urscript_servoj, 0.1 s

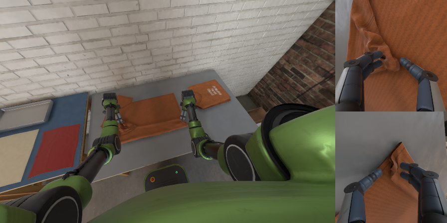R joints 7 13 86 -8 -90 -153, 502 -260 36, -41 24 -88, -71 52 48, 38, tips 0 -28 146, 12 27 146, -12 27 147. L joints 1 32 58 -12 -79 -164, 608 253 37, -47 0 -88, 83 32 -45, 38, tips 0 28 146, 12 -27 147, -12 -27 147. Torso joints 664. Base. Head -15 58. Camera 101 -18 855, 51 -14 -85, -26 -97 0
servoj([0.1201, 0.2253, 1.5078, -0.1316, -1.5715, -2.6696]) # right
rq_move(177) # right
set_thumb([0.000, -0.028, 0.146]) # right
set_index([0.012, 0.027, 0.146]) # right
set_middle([-0.012, 0.027, 0.147]) # right
servoj([0.0185, 0.5550, 1.0093, -0.2051, -1.3840, -2.8678]) # left
rq_move(178) # left
set_thumb([0.000, 0.028, 0.146]) # left
set_index([0.012, -0.027, 0.147]) # left
set_middle([-0.012, -0.027, 0.147]) # left
set_torso([0.664])
set_base([0.000, 0.000, 0.0000])
set_head([-0.2602, 1.0133])

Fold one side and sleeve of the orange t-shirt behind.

servoj([0.1258, 0.2175, 1.5496, -0.1529, -1.5044, -2.6924]) # right
rq_move(157) # right
set_thumb([0.000, -0.033, 0.146]) # right
set_index([0.012, 0.032, 0.146]) # right
set_middle([-0.012, 0.032, 0.147]) # right
servoj([0.0210, 0.5307, 1.0740, -0.2219, -1.3046, -2.8347]) # left
rq_move(157) # left
set_thumb([0.000, 0.033, 0.146]) # left
set_index([0.012, -0.032, 0.147]) # left
set_middle([-0.012, -0.032, 0.147]) # left
set_base([0.000, 0.000, 0.0005])
